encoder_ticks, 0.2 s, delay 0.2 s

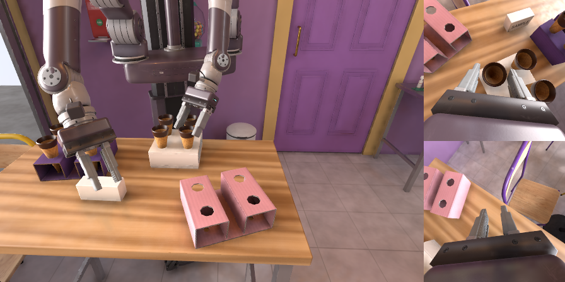R joints 21 45 16 88 88 24 56, 595 -294 985, 56 23 -80, 38 -92 1, 30. L joints -28 2 76 81 127 24 27, 403 -73 971, 34 -55 -76, -84 -54 1, 62. Torso joints 800. Base. Camera 1040 -222 1307, -82 29 -50, 34 94 0
2285,2565,2230,3052,3044,2324,2682,30,1732,2066,2916,2965,3488,2319,2361,62,800,0,0,2048

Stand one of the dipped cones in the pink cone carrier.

2285,2565,2230,3052,3044,2324,2683,30,1727,2085,2930,2935,3506,2320,2347,62,800,0,0,2048
